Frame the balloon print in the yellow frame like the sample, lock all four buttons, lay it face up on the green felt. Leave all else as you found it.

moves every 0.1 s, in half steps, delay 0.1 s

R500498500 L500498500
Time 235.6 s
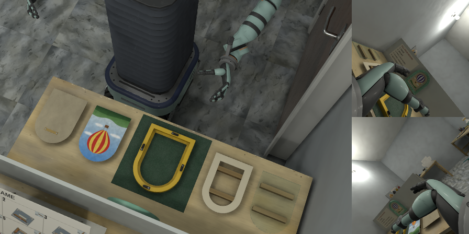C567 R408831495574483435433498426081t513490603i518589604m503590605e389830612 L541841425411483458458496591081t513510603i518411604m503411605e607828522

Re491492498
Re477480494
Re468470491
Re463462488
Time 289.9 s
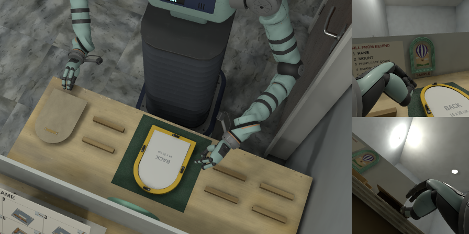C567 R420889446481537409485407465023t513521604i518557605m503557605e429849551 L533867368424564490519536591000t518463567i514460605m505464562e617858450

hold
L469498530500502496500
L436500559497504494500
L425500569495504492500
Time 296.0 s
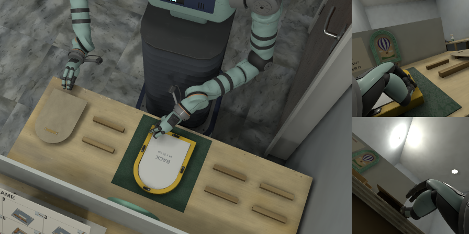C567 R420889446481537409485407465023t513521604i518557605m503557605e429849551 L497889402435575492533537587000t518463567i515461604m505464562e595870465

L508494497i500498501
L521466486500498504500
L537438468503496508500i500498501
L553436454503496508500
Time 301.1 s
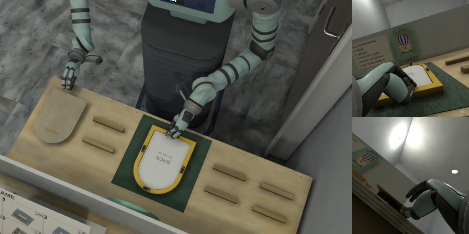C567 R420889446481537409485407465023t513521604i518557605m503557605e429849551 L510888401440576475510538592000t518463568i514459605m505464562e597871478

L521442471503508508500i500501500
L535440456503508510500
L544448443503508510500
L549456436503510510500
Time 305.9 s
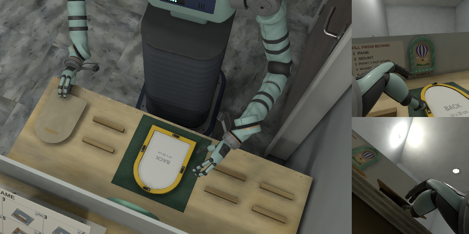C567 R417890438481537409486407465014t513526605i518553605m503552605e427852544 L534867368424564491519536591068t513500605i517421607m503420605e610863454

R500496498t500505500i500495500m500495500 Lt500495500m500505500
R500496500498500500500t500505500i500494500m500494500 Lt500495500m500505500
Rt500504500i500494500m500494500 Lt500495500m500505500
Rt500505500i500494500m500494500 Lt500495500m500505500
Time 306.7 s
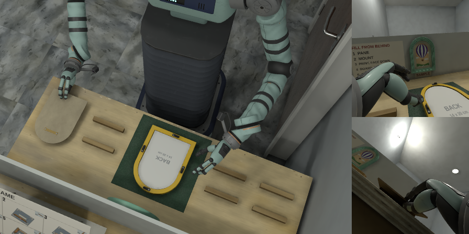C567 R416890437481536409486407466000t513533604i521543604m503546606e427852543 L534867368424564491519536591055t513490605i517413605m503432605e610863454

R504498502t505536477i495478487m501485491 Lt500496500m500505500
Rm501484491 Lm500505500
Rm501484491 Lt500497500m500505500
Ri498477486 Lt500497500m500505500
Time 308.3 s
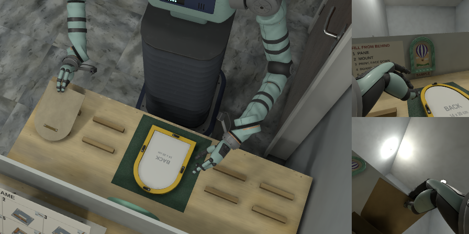C567 R419872436478511403496401490000t512536603i517544605m504545606e429854543 L534867368424564491519536591028t513476605i517413605m503457606e610863454

R575464467496502500500e527522489 Lt500497500
R585480466496500500500 Lt500496500
R589490464t508532479i498476485m501484490 Lt500496500
R589494464498500502500 Lt500496500
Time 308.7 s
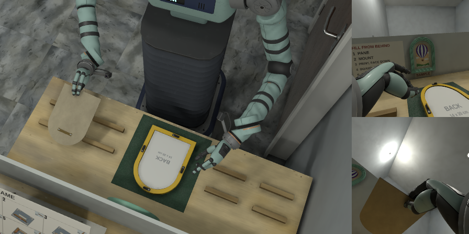C567 R437867428477508403496400492000t512536603i518544605m504545606e437860539 L534867368424564491519536591024t513472605i517413605m503458606e610862454

R589496464 Lt500496500
R589498466498498500500 Lt499496500
R587498466496498500500 Lt499496500
R587500464 Lt500496500
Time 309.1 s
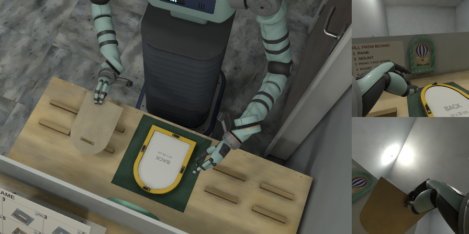C567 R457867419477506403497400494000t512536603i518544605m503545606e449867531 L534867368424564491519536591019t513467605i517413605m503458606e610862454

R587502464498500502500 Lt500498499i500502501m500502499
R587502464498500502500 Lt502486494i500511503m500505497
R587502464e549514450 Lt500498500i500503500m500500499
R587502464498498500500 Li500501499m500499500
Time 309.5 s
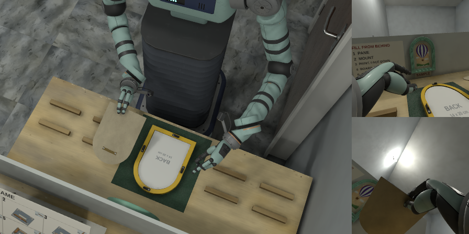C567 R476868411477505403498400496000t512536603i518544605m503545606e462871521 L534867368424564491519536591007t514459602i517420607m503460604e610863454

R585502464498500500500
R587502464498500502500
R587502464t507531481i498475485e548496440
R585504464498498500500e530490430
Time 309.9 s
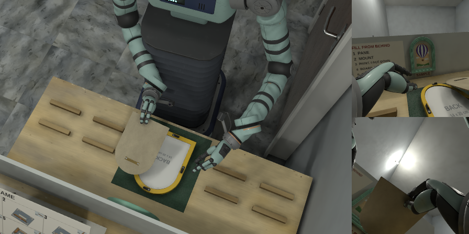C567 R496869402476503403499400498000t512536603i518544605m503545605e474872509 L534867368424564491519536591010t513462604i517421607m503458605e610863454

R575504469e520488429 Lt500498499i500496499
R564502475e519486437 Lt501483492i500505501m501505497
R537500486500500502500e512490460 Lt499501500i501494498m500500501
R510498497 Li501496498
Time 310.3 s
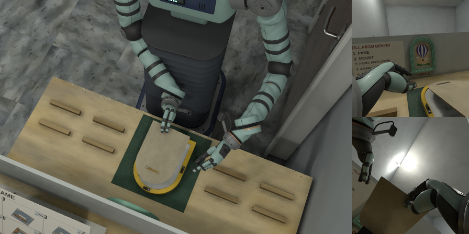C567 R509870396476501403500400499000t512536603i517545605m503545605e479869496 L534867368424564491519536591001t515455601i517422607m504460604e610862454

Li500495498m500499501
Lm500499500
R498496502 Li500497498
Li500497498
Rm502484489 L498496502i500494498
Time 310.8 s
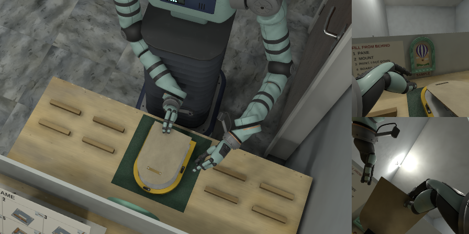C567 R509870396477502403500400498000t512536603i517545605m503545605e478869496 L534867368424564491519536591008t514460603i517421607m504459605e610862454

R496496502 L496496504t499500500i500495499m500501500
hold
hold
R498498502
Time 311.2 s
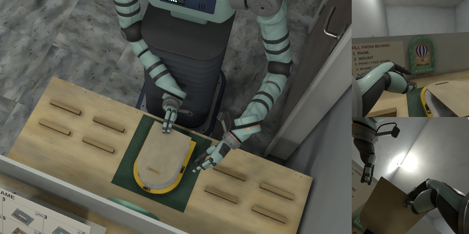C567 R509870396477502403500400498000t513536603i517544605m503545605e478869496 L534867368424564491519536591009t514460603i517416606m504460605e610863454

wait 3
L498496502
hold
hold
R497488494504498496500 L467500490
R494482487507496491500e491500495 L433504475
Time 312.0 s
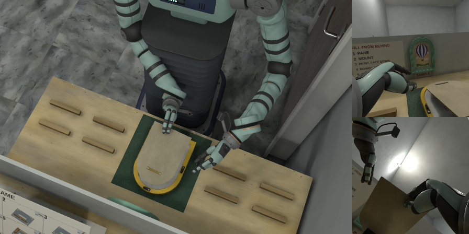C567 R509869395477503403498400497000t513536603i517544605m503545605e478869496 L531867367424564491519536591009t514460603i517416606m504460605e607863453

R495494491507496489500m501483488e487500491 L422508470
R496510496505498491500e491500491 L422512472
R498514498504498496500e495498489 L425516476
R500514502e495496489 L427518480
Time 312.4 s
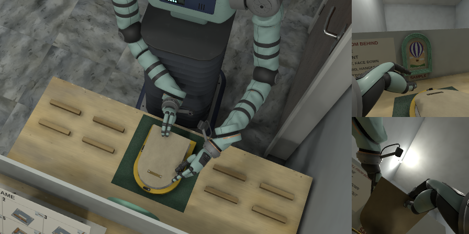C567 R508871393480509402492401492000t513536603i517545605m504544605e476869494 L514871360424564491519536591009t514460603i517416606m504460605e593863445

R503520508509500495500e493498495 L428526484
R503528510519500492500e490502503 L432534489e457486473
R501532508521500492500e491502505 L441542497e473486473
R501534506521500490500e492502501 L454548503e481486476
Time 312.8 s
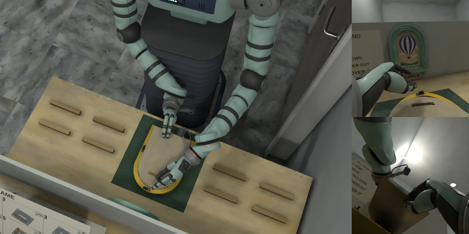C567 R509878394480521404488403481000t514535603i517544605m504543604e474869494 L499879357424564491519536591009t514460603i517416606m504460605e583860440

R503534508523500489500e492500501 L474544503
R503532508521500492500e496502504 L494534503
R500518504513500494500 L500516502
R500504502t506535478i498478486m501485490
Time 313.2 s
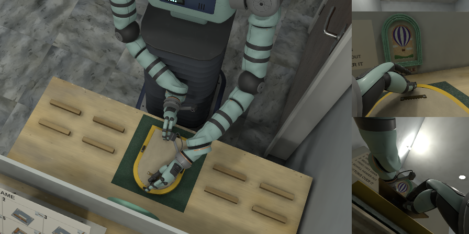C567 R509885396482535408482407468000t513533604i517542604m504544604e473869495 L496886358424564490519536591009t514460603i517416606m504460605e582859437

L500502502
L500502502
Rt508535478i498479487
hold
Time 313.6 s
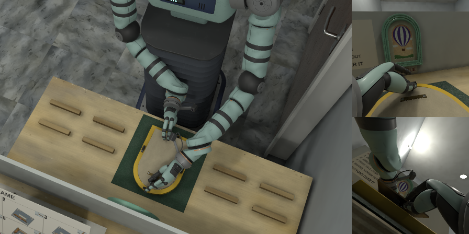C567 R510885396482535408482407468000t512533604i518542604m503544604e473869495 L496886358424564490519536591009t514460603i517416606m504460605e582859437

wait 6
R498498502
R496498502t506528485i498484491m501488493
Rt502510497i499494498m500496498
Rt500499500i500501500m500501500
Rt499499500
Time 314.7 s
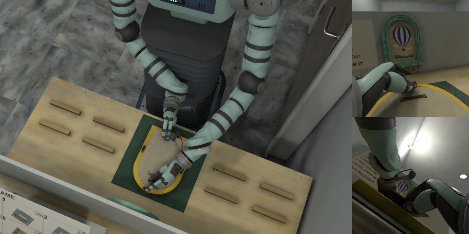C567 R509885396482535408482407468000t512531605i517543605m503544604e473869496 L496886358424564490519536591009t514460603i517416606m504460605e582859437

Rt500499500i500502500m500502500
R498496502500498500500t500499499i500502500m499503500
Rt500496499i500506500m499506500
Ri500506500
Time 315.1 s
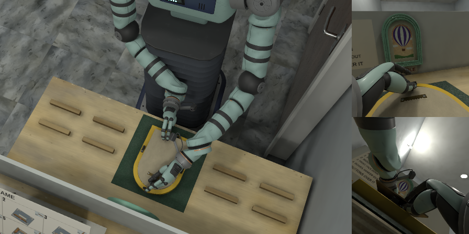C567 R509885396483536408482407467006t512528604i518546604m503548604e472869496 L496887358424564490519536591009t514460603i517416606m504460605e582859437

Rt501497500i500506501m501504501
Rt501497501m501502501
Rt501496501
R506500513i500501500 L500502502
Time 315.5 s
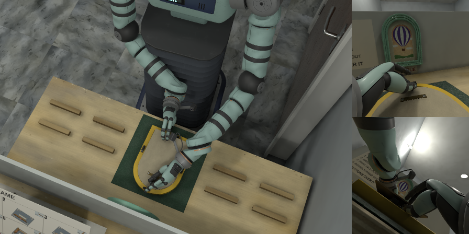C567 R509885396483536408482407467012t512527604i518551605m504552605e472869496 L496887358424564490519536591009t514460603i517416606m504460605e582859437

R511498527
R514496535t500496501 L500504500
R514494535500500496500t500497501i500497500m500497500
R504480520502498480500t500501500i500495500m500495500 Lm500499500
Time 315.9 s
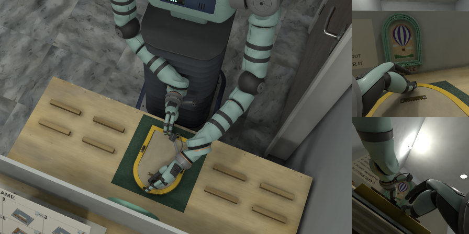C567 R512885402484536408481408467014t513524605i518551605m504551605e473871501 L496887357424564490519536591009t514460603i517416606m504460604e582858437

R492470503506494463500i500495500m500495500 L500500504500500500500
R485470496511490454500i500495500m500495500 L505482508494496503500
R483476496515486452500i500495500m500495500e467500510 L513462511488494503500
R479476494517484452500t500501500m500499500e456498505 L520454514490494503500
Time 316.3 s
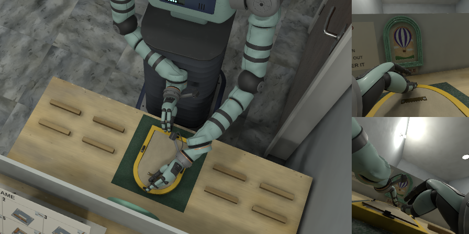C567 R510880402504546411455422457007t513526605i518545606m504545605e468871505 L497883358423562486516540590009t514460603i517416606m504460604e582861441

R473476491517480454500t500512497i499493497m500497498e446496500 L524456517494496501500
R462478484520472464500t500503500i500498500m500498500e420490489 L528464519498502496500e526510515
R449478478523466475500t500504500e392474472 L532474521503506492500e542500499
R434480469527466493500t500502501e369452448 L530486519504510485500e542494493
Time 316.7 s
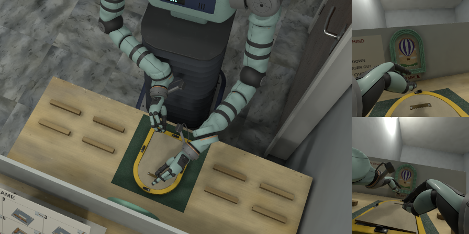C567 R503875398535555424447444436000t513531604i518542606m504542605e451868502 L504876362425565485518541589009t514460603i517416606m504460604e587863445

R423486462529470511500t500504500 L526496515502512484500e537490488
R428502464534482512500t500504500 L520504514498512482500e534488484
R441516472535496508500t500505499i500496499m500498499 L517508512496512482500e528488485
R466514486525500503500t502519492i498486494m500493497 L513504509499508488500e517492490
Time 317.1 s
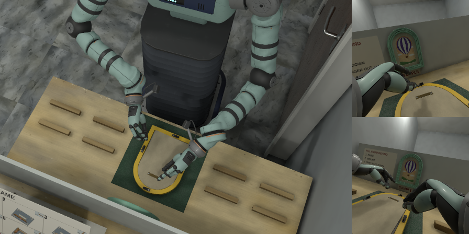C567 R487877391540573445461459418000t513534605i518543606m504542605e428854489 L508877365434574491531538587009t514460603i517416606m504460604e594861443

R490504497t503524488i498483491m501492495
Rt501512495i498492496m500497498
Rt501503499i498498499m500500499
Rt501499500i500499500m499501501
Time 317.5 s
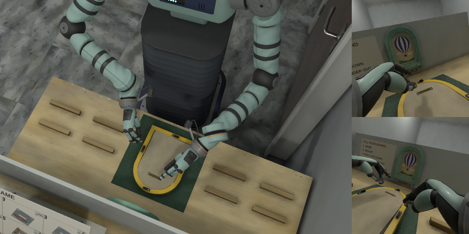C567 R486877391540575448461463416000t512538603i518542605m504540604e426852488 L509878365435576492533537587009t514460603i517416606m504460604e595861442

hold
Rt500500499i500497499
R502498502
hold
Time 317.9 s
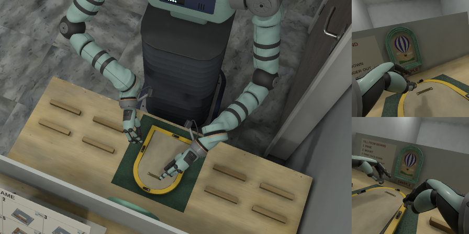C567 R486878391540575448461463416000t512535603i519541605m504541605e427852487 L509878365435576492533537587009t514460603i517416606m504460604e595861442

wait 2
Ri500499500 Lt508497499i501495498m500497502
Rt500501500 Lt527487493i502480491m499474507
Lt536476482i504473485m499440501
Ri499499500 Lt529467470i504470479m500425484
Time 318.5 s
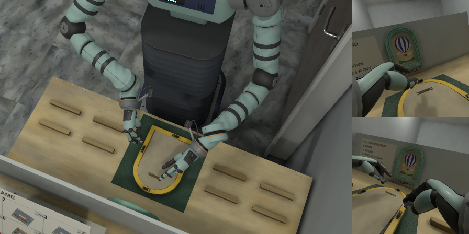C567 R486878391540575448461463416000t512535603i519541605m504541605e427852487 L509878365435576492533537587021t540449598i519400599m503432612e595861442

Lt509465466i503482485m501440475
hold
Lt495487488i501496495m501491493
Lt496498499i498503503m500506505
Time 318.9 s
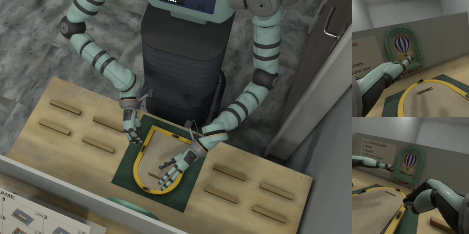C567 R486878391540575448461463416000t512535603i518541605m504541605e427852488 L509878365435576492533537587024t550416565i522384587m504374588e595861442

Lt497511507i493527517m499538518
Ri500499500 Lt491524510i493556521m500575503
Lt481534506i495565513m502577471
Lt474536497i499549501m502549457
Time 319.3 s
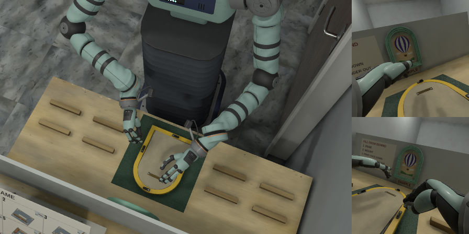C567 R486878391540575448461463416000t512535603i519542605m504541605e427852488 L509878365435576492533537587000t539435574i514433608m503448595e595861442

Lt481525494
Lt489515496
Li500503499
Rt500499500i501500500 Lt497504498i500501500m500500499
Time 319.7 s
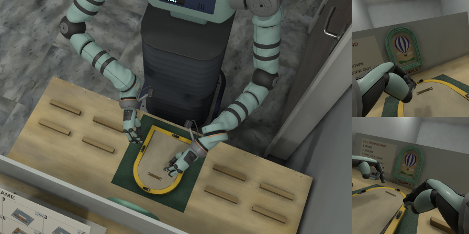C567 R486878391540575448461463416000t512535603i519542605m504541605e427852488 L509878365435576492533537587000t520460569i515458605m505464563e595861442

Rt510505499i501512503m500503501 Li500501500
Rt528515492i504539501m499524507 Li500502500
Rt537527481i505560490m499556502 Li500501500
Rt530536470i504562477m500572487
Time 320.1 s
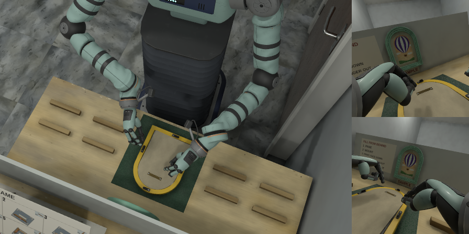C567 R486878391540575448461463416011t538548597i523576608m503566612e427852488 L509878365435576492533537587000t518463567i514459605m505463563e595861442

Rt509539464i501546472m501562474
Rt499527473i499522482m501535478
Rt494514487i498505495m501509493
Rt497503499i496493507m500494505
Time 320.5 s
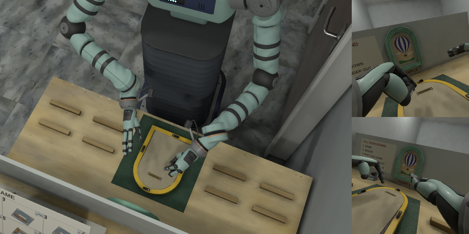C567 R486878391540575448461463416025t550585562i523619583m503625589e427852488 L509878365435576492533537587000t518463567i514459605m505463563e595861442

Rt498490508i492467522m499461517
Rt492477511i492441522m500426500
Rt482465507i495437513m502424469
Rt474462497i499453501m503453461
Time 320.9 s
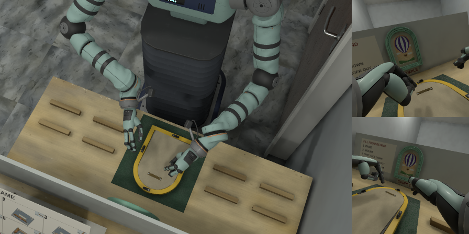C567 R486878391540575448461463416000t539566574i514566608m503551593e427852488 L509878365435576492533537587000t518463567i514459605m505463563e595861442

Rt479472495i501475496
Rt487485495i500490498
Rt495496498m500499495
Rt498497499i500498500m500500495 L505496506
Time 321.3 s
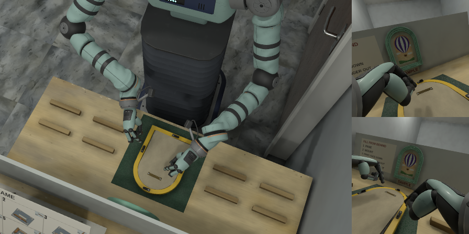C567 R486878391540575448461463416000t519539568i514542605m505537566e427852488 L509878365435576492533537587000t518463567i514459605m505463563e595861442

Ri500499500 L529498527
Ri500498499 L554500548
Ri500499500 L565504557
L567508557
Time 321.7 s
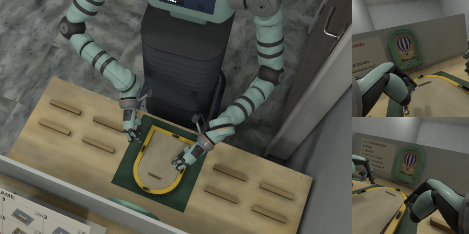C567 R486878391540575448461463416000t518537568i514540604m505537562e427852488 L519878374435576492533537587000t518463567i514459605m505463563e605863451

L562516553
L556524548
L540528538
L527530525
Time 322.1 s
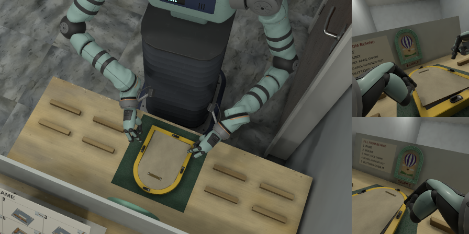C567 R486878391540575448461463416000t518537568i514540605m505537562e427852487 L531884384435576492533537587000t518463567i514459605m505463563e617862461

L513526513
L505522508
L499512506
L491500505
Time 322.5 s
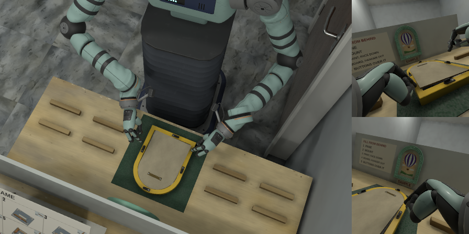C567 R486878391540575448461463416000t518537568i514540605m505537562e427852487 L533889386435575492533537587000t518463567i514459605m505463563e618862463

L489498505
L489498505
L489498505i500501500
L491498505
